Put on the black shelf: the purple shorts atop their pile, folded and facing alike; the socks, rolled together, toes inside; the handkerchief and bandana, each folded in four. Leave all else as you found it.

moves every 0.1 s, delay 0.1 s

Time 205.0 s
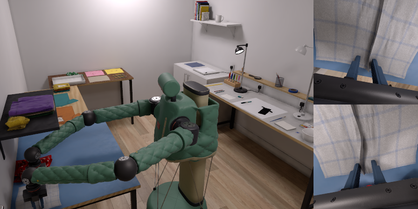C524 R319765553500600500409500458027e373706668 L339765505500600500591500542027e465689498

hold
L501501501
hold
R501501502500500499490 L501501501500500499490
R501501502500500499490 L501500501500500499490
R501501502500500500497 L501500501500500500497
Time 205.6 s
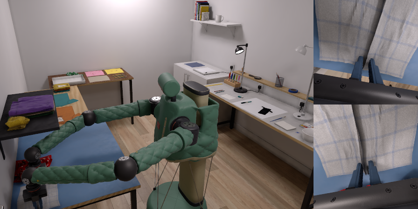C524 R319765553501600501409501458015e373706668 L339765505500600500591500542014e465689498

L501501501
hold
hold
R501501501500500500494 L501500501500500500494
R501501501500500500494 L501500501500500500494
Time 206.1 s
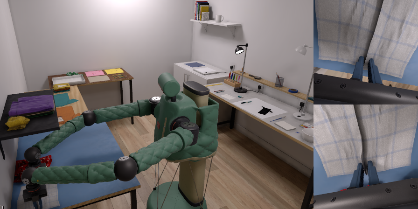C524 R319765553500600501409501458012e373706668 L339765505500600500591500542012e465689498

L501501501500500500495
hold
R500501502
hold
L501500501
hold
L500501501
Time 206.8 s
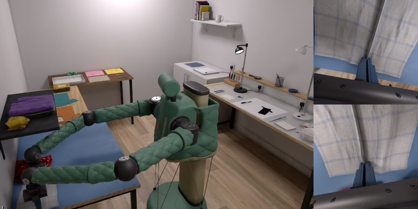C524 R319765553500600501409501458003e373706668 L339765506500600500591500542002e465689498

hold
hold
R501502502
L501500501
hold
R500501502 L501501501
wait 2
R501501502
L501500501
hold
L501501501
hold
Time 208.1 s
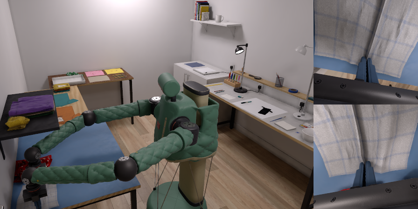C524 R319765553500600500409501458003e373706668 L339765506500600500591500542002e465689498

hold
L501500501
hold
L501501501
hold
hold
hold
L501500501
hold
L501501501
hold
hold
hold
hold
L501500501
hold
L501501501
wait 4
L501500501
R501502502
L501501501
R501501502
hold
hold
hold
L501500501
hold
L501501501
hold
hold
hold
R501498502499501502500 L501498501499500502500
R501495502498501504500 L501494501498500504500
R501490502496500507500 L501489501497500507500
R502485502495500509500 L502485502496500510500
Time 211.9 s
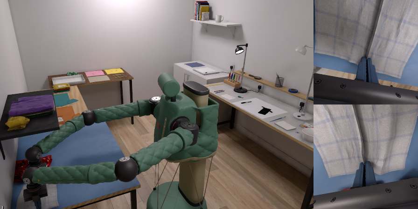C524 R319765553498600499409497459003e372706671 L339765506498600499591503542002e466689497

R502483503495500510500 L502483502495500511500
R502484502496500510500 L502484502495500510500
R501485501495500510500 L501485501496500510500
R501486501495500510500 L501487501496500510500e508497495
R500486502495500510500 L501487501495500510500
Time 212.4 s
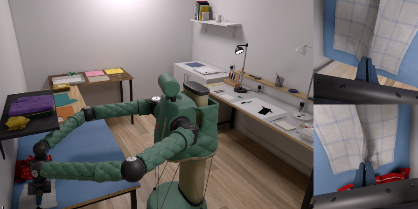C524 R320758554480597490411477460003e370702680 L339757506479597491588523541002e475684491

R501485501495500510500 L502485501495500510500
R501486501495500511500e499495506 L502485501495500511500
R501486501496500510500 L501486502496500510500
R501486501496500510500 L501487501495500510500e505499497
R501486502495500510500 L501485502495500511500
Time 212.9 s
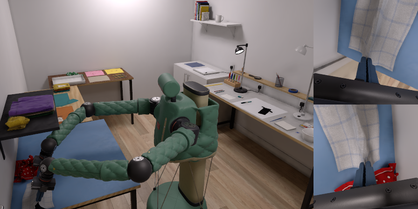C524 R320751554461590482418457462003e368697688 L340751506461591482582542538002e484681486

R501486503495500510500 L503485502495500510500
R502486502495500510500 L504486502495500510500
R503484502495500510500 L503485503496500510500
R504483503495500511500 L505484503496500511500
R505482504496500511500 L506481504495500511500
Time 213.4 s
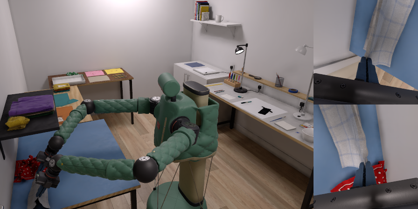C524 R320744554445580474427439467003e367694694 L341744507445580475572561533002e491678482

R507482505496501510500 L508481506495500510500e506500497
R510484508495501510500 L511484508495500510500e508500496
R513489510496500509500 L514488511496500509500
R517494515498500506500 L519494515497500506500
R521497519499500503500 L523498519
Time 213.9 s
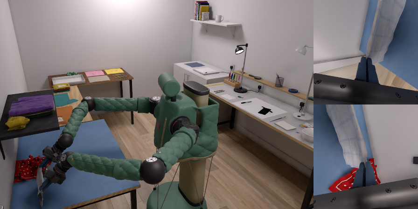C524 R325736557431565469440424473003e367691701 L346735510431565469559576528002e499677479

R523498521 L525499522499500501500
R524499521499500501500e499502515 L525498522499500501500e505502498
R525500522 L526499522499500502500e505502498
R525501520499500501500 L525501520
R525506518500500501500 L525506518500500501500
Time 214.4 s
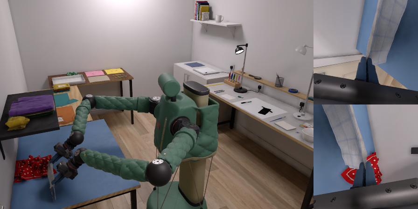C524 R337735568429562467443422474003e366691711 L359735521429562467556579526002e506678476

R524511516500500501500 L523510517
R518511513 L518511513499500501500
R513509509500500501500 L513509509
R508505505 L507504505
hold
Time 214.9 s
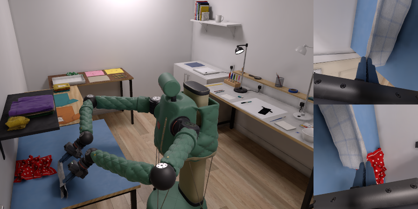C524 R348740575428561467445420475003e366694717 L369740528427560467555580525002e510682474

L501498501
hold
hold
hold
hold
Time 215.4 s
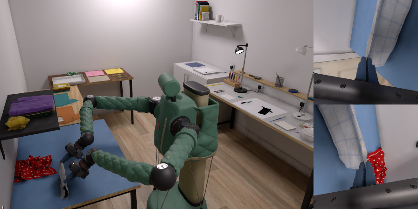C524 R348741575427560467445420475003e366694717 L370741528428560467555580525002e510682474

hold
hold
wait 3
R505500503 L505500503e497500501
R510503506 L510503506
R516506509499500501500e500505501 L516506508499500501500
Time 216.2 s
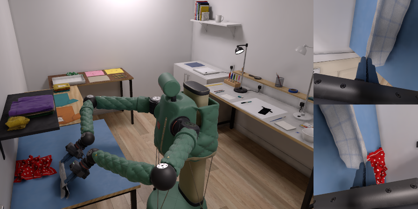C524 R350741576428561467445420475003e366694717 L371741529428560467555580525002e510682474

R519508510 L519508510
R521510510 L521510510500500501500
R521512510500500501500 L522511511500500501500
R520511510 L520511510
R520512510499501501500 L520511510499500501500e503507498
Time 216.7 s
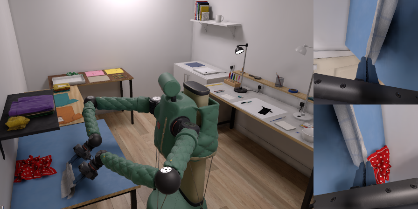C524 R360747580426559466447419475003e366697719 L382747534426559467553581525002e515685472

R520512510e500509499 L520512510e501507499
R520512510 L520512510e503509498
R521511510 L520511510e503510498
R521512510 L521511510e502510499
R522509510 L521509511e503508498
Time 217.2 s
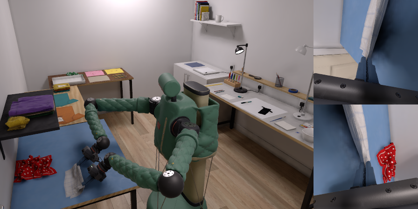C524 R371754586426558466447419476003e366702720 L392754539426558466553581524002e518689471

R522510511 L522510511e504509498
R522508511 L523508511e505509498
R521505510 L522505511e503507499
R519504509 L518504509e502506499
R513502507 L512502507500500501500e500505500
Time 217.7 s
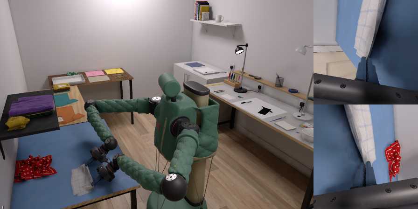C524 R382759591426558466447419476003e366705719 L404759544426558466553581524002e522693469

R507502504500500500500 L507501504
hold
hold
R500498501
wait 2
R502500502 L502499502
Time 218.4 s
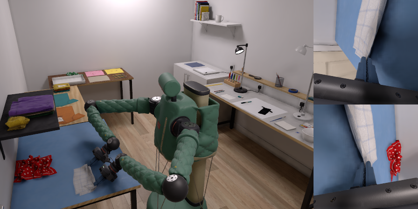C524 R385760592426558466447419476003e366706719 L406760545426558466552582524002e523694469

R503500502500500500509 L503500502499500500510
R503499502 L503499502
R502497502500500501512 L502497502500500500516
R501496502 L501496502
R501496501 L501496502
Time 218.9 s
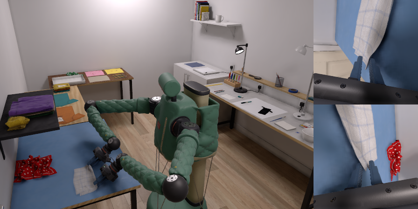C524 R386760592425558467448418476019e366706719 L407759546426558466552582524018e523694469

R502497501
R503497502 L503496502500500500503
R509494505500500499500 L509494504
R515490507500500498505 L515490507501500499500
R519485509500500497500 L519485509502498497500
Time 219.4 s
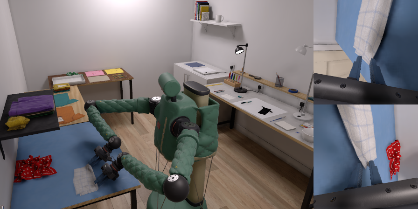C524 R388758593426558467447419476019e366706719 L410758547426558466553581524021e524694469

R517482510500501496509e500493501 L518481509504496497504e502489500
R509484508499503494500e500494504 L509482507507494497500
R502486507498504494503 L502485504509492497503
R497487508498505494500 L498486503510491497500
R496488509498505494504 L497486504510491498500
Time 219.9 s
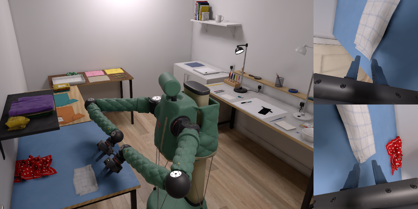C524 R394750598430564469439424480031e366703721 L415750550433566467554575539028e525689469

R495488510498504494500 L497485505511491498500
R495489512498504494504 L497486505510491498505
R495489514498504494500 L496487505510491498500
R494490515498505494504 L495488506510491498500
R493491515498505494500 L494489506510491498500
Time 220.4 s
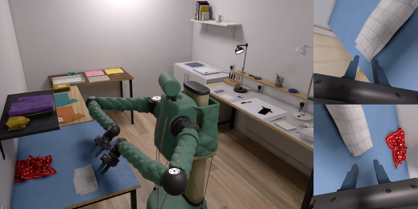C524 R390745603436571472429431488043e367702728 L413743552441575470547563562033e522686470

R493492514497504494503 L494490506510491498504
R493493514497504495500 L494491506510491497500
R493493515498504495504e504499519 L495492507510491497503e489495504
R493494514498504494500e503499519 L494493506510491498500e489498504
R493495513498504494503 L495494506509491498500e489502503
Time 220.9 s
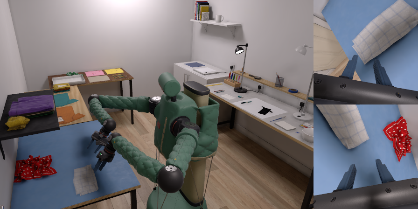C524 R386741611441577474421439497050e369702739 L410739555449583475538547580040e518683471

R493496512497503493500 L495496505508490497500e486502504
R493498511497502492504 L495496505507489497500e485499505
R493497511497501492500 L494496506506488497500
R493497510496500492503 L494496506506488496503
R493497510496500491500 L494497505506488496500
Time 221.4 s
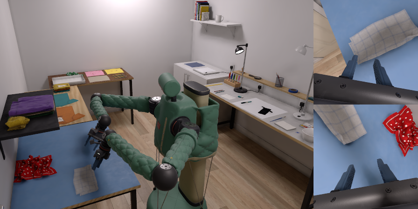C524 R382740616452583472413450503060e372703750 L406737557459588478522533592040e511682473

R492497510496500492503 L494497505506489496500
R491497509496500492500 L494497505506488496500
R490497509496500492503 L494497505506488497500
R490497509496500491500 L493497505506489497500
R489497508496500491503 L493497505506489496503
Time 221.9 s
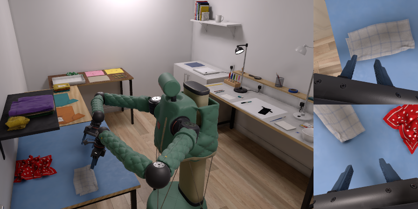C524 R377739621465587466406465506066e376705762 L402736559470593481503521598043e504682476

R488498508497501492500 L492497505506488496500
R488498508497500492504 L492498506506488496504e484499507
R488497508496500492500 L492498505506488496500e485501506
R488497508496500492503 L492497506506488497500e485504506
R487498507496500492500 L492498506506489497500e486505506
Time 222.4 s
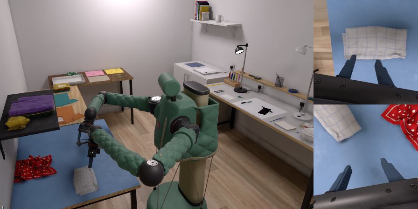C524 R370739626479589460402481508076e380707772 L398736562481597486482510598047e496682479

R486498507496501491503 L491498505506488496500e485504507
R486498507497501491500 L490498505506488496500
R487498507497500492500 L491498506506489497503
R490498506497500494500 L493499504505491498500
R493498504498500496500 L496499503504494498500
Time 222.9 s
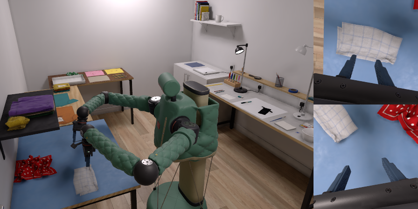C524 R362739630493589454400498510079e383709777 L392735566489599494462502592047e490683482

R497498501499500498500 L499499501502497499500
hold
hold
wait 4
R502498499 L502499499
R503498498
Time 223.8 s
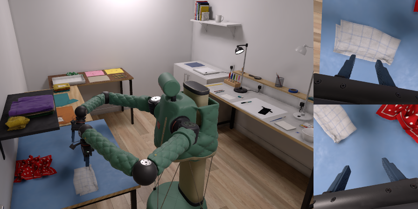C524 R360738630496588453400500510079e384710779 L391736566491599496458500591050e489684483

hold
hold
L501498499
R501498496501502500500 L501498497
R502499492502505499495e492497486 L500499495500500500497
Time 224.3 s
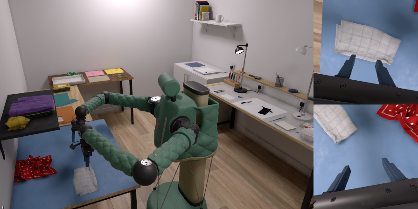C524 R361738630496588453401501510079e384710778 L391735566491599496458500591050e489684482

R503499487502508499500 L499500491
R503499484503510498491 L499500489500500501500
R504500483504510498500 L499500489e503500498
R504501483504510498496 L498501489500500501497e501501499
R503501483503511498500 L498501489
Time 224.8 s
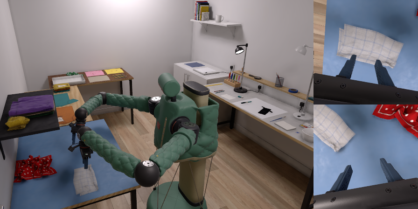C524 R362739622492591460404503526065e379708770 L390736561490599496458500591044e492684481

R502502483503511498496 L498503489
R502502483503510498500 L498504489
R502502484504510498496 L497504490499500501496
R503502483504511499500 L497504490
R502503483503511499495 L497504490
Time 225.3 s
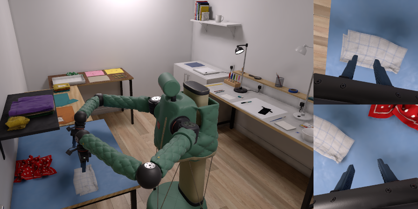C524 R363741613488594468411504545058e374706757 L388739555489599495458500591040e494686480

R501504484503511498500 L497505489
R502504484504511498496 L497505490500500500496
R502505484504510498500 L497506490
R501505484503510498496 L497507490500500501500
R501506484503511498500 L496507490
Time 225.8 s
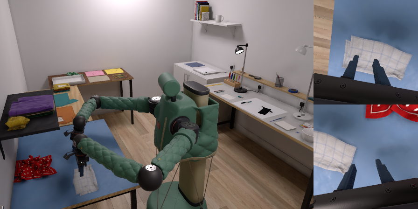C524 R363744604486596477422503562044e370706743 L386742549489599495458500591036e495688479

R501506484503511498496 L496507490499500501496
R501507484503511498500 L496508490
R501507484503510498496 L496509490
R502507484504510498500e496501471 L495509490
R501508485504511498495e497502471 L495510491500500501497
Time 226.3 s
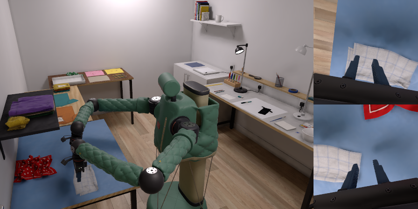C524 R363748595486598486436502577037e367706730 L384748543488599495458500591032e497691478

R501511485503511499500e497506473 L496513491
R500517484501511499497e498510475 L496517491e496510501
R499522484501510498500 L495523491e493511503
R499522485501509498500 L494522492499500500497e494509502
R500523490501508499500 L497523494
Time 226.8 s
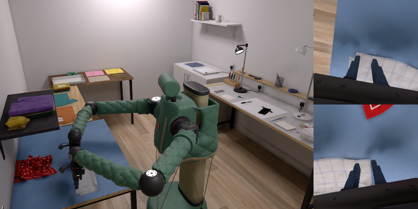C524 R363758586487599493453500588029e366708717 L381758538488599495458500591026e497694478

R500514493500505500500 L498514496
R501507497499503500500 L500506499
R501501500499501500497 L500500501
hold
hold
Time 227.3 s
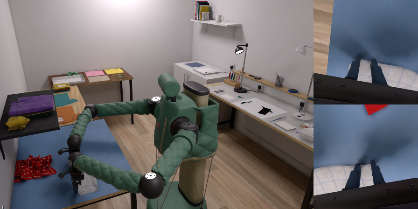C524 R363764583487599494459500591026e366712713 L380764536488599494458500591026e497697478

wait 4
R500498502 L500497502
hold
L500498502
hold
hold
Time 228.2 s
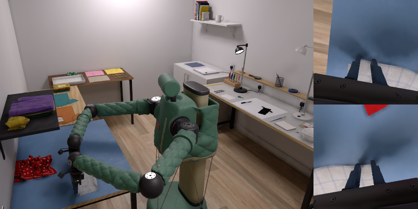C524 R363764583487599494459500591026e367712713 L380764536488599494458500591026e496697478

hold
R502499502 L502499502
R503500503 L503500502
R502501502 L502500502
R500501501 L501500501
R500501501 L500500501
R500500501500500500493 L500500501500500500492
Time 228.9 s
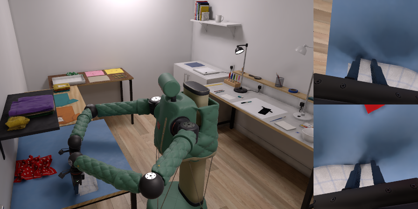C524 R363765584487599494459500591026e367713713 L380764536488599494458500591026e497698478

R501500500 L500500503
R502500498500500500490 L499500504500500500490
R502500497500500500491 L499501505500500500491
R502501497500500500492 L499501505500500500492
R502501497 L498500505
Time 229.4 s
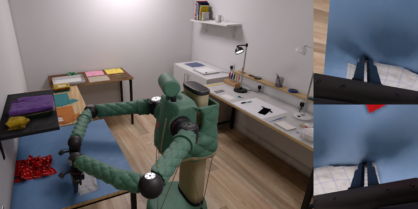C524 R364765583488599494459500591009e367713712 L380765537488599494458500591008e496698478

R502500497500500500495 L498500505500500500495
R502500497 L499501504
hold
R501501500
L501500501
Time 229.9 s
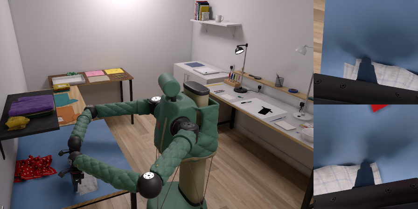C524 R364765581488599494459500591000e367713710 L379765539488599494459500591000e494698479

R501500501
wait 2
R502496501 L502496501
R503491501 L503491501
R505484501 L506484501500499501500
R507480501 L508479502
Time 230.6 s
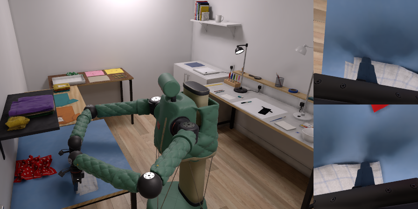C524 R365763581488599494459500591000e367713710 L379763539488599495458500591000e495698478

R508479502 L511478502
R509481502 L512480503e503492499
R510482502500499500500 L514482504
R512483503 L515484505
R511487503 L513487504
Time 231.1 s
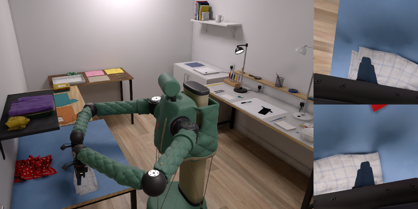C524 R370753581488599494458500591000e366708710 L386753540487599494458500591000e499693477

R507491502 L509490503
R504496502 L505495502
hold
hold
hold
R499499502500500499510 L497501501500500499509
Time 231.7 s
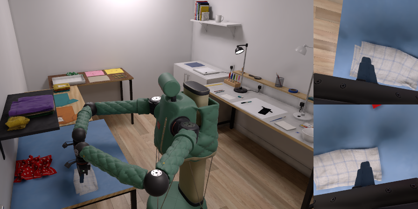C524 R372750582488599494458500591000e366707710 L389750541487599494458500591000e502692476

R497500504501500498521 L493503501501500498526
R494501505501500497500e500501500 L488507501501500496500
R492503505502500495527 L486509501502500495540
R490504504502500494500 L486512501502500495527
R491505502502500495509 L488514501502500495510
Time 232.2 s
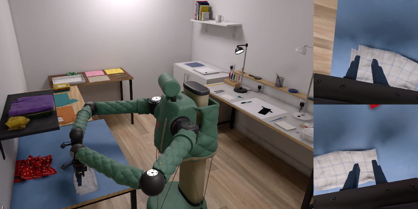C524 R370751583492600496458500591037e366707711 L384753541492600497458500591040e497693478

R490505499502500497500 L491516501502500496500
R490506497501500498504 L493517501e487510506
R492505497 L496514501e490506505
R494503499 L498509502e492508504
R497502500 L500505501e494508503
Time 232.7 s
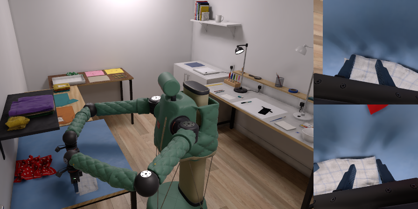C524 R364755582499600499458500591050e366709709 L379762541498600500458500591050e491696480

L500499501
hold
hold
L500499501
L500500501
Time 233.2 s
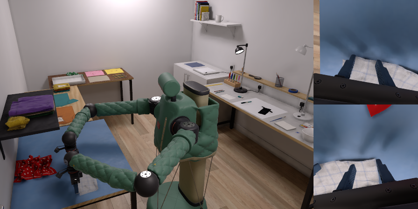C524 R363756582498600499458500591050e366709709 L379764541498600499458500591050e491697480

L500500501
L501500501
L501501501
L500501501
L500501501500500500490
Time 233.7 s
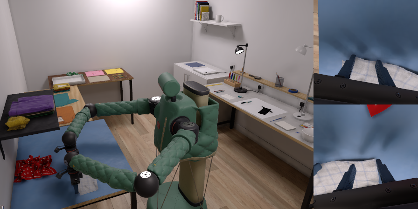C524 R363756582498600499458500591050e366709709 L379765541498600499458500591050e491698480

L500501501500500500490
L500501502500500500490
L500501502500500500493
hold
L501500501
hold
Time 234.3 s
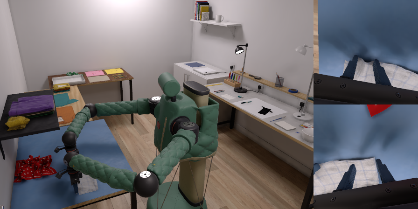C524 R363756582498600499458500591050e366709708 L379765541498600499458500591037e490698481

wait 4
L500501502
hold
hold
L501500501
hold
hold
L501501501
hold
hold
L501500501
hold
hold
hold
L500501501
hold
hold
L501500501
hold
hold
L501501501
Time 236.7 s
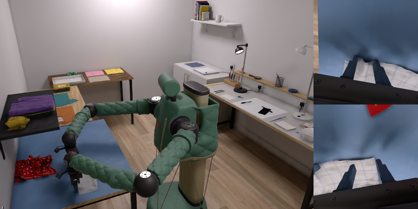C524 R363756582498600499458500591050e366709708 L379765541498600499458500591037e490698481

hold
hold
L500500501
hold
hold
L501501501
hold
L501500501
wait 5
L501501501
hold
hold
hold
L500500501
hold
L501501502500500500490
L500500502500500500490
L500500503500500500490
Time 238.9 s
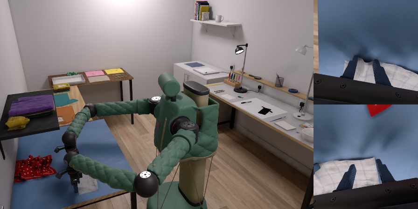C524 R363756582498600499458500591050e366709708 L379765541498600499458500591034e490698481

L500501503500500500490
L499500504500500500490
L499500503500500500491
L500501503500500500491
L500500502500500501493
